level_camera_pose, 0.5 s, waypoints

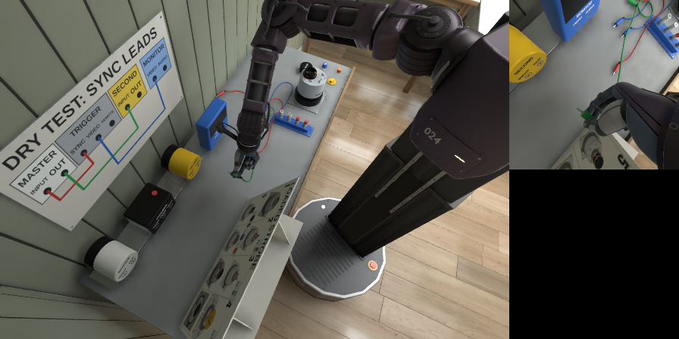R -20 740 402, -32 71 -63, 30 71 64, 7, tips 13 29 104, 19 50 105, 5 49 105, -8 35 47, -18 36 42. Base. Camera 1644, 4 87 49, 100 -5 0
R495685351468571437530571564007t500500500i500500500m500500500r500500500l500500500 B500500500

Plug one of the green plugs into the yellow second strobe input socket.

R495685351468571437530571564000t502520492i498491496m499491496 B528517500
